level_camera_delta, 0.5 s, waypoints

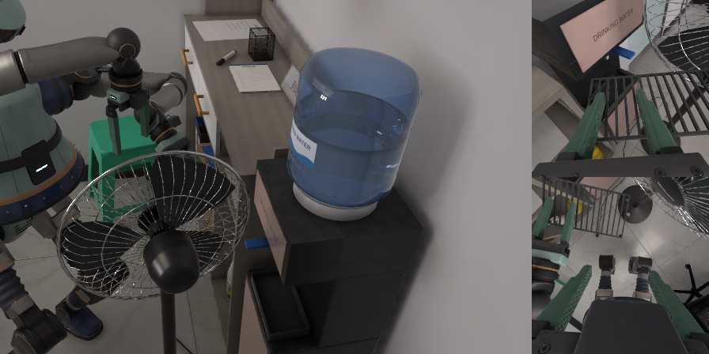R -246 661 957, 0 100 0, -51 0 -86, 80. L -95 832 1042, 68 54 -49, -59 1 -81, 43. Camera 1768, 6 61 79, 100 -9 0

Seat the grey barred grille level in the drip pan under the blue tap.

R500617500 L500617500500500500491
